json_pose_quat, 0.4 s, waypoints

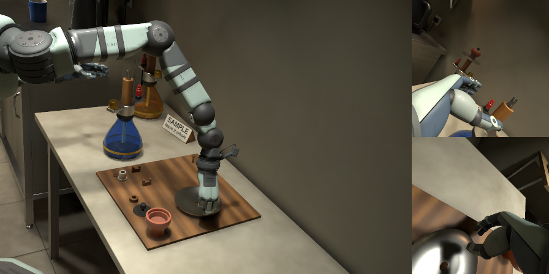R 269 -633 65, 28 19 -94, -77 -54 -34, 25, tips 13 20 104, 20 58 106, 6 58 105, -8 34 55. L 450 -139 270, 16 -99 -1, -99 -16 0, 76, tips 12 5 104, 18 -83 105, 3 -84 105, -10 -83 102. Base. Camera -751 -937 834, 84 28 -46, 39 -91 15
{"right": {"position": [0.269, -0.633, 0.065], "rotation": [0.152, -0.873, 0.456, -0.082], "gripper": 0.025, "thumb": [0.013, 0.020, 0.104], "index": [0.020, 0.058, 0.106], "middle": [0.006, 0.058, 0.105], "ring": [-0.008, 0.034, 0.055]}, "left": {"position": [0.450, -0.139, 0.270], "rotation": [0.457, 0.541, -0.460, 0.535], "gripper": 0.076, "thumb": [0.012, 0.005, 0.104], "index": [0.018, -0.083, 0.105], "middle": [0.003, -0.084, 0.105], "ring": [-0.010, -0.083, 0.102]}, "base": [0.000, 0.000, 0.000]}

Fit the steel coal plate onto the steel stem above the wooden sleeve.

{"right": {"position": [0.269, -0.630, 0.029], "rotation": [0.150, -0.874, 0.455, -0.078], "middle": [0.006, 0.057, 0.105]}, "left": {"position": [0.451, -0.139, 0.270], "gripper": 0.077, "index": [0.018, -0.084, 0.106], "middle": [0.003, -0.084, 0.106]}}
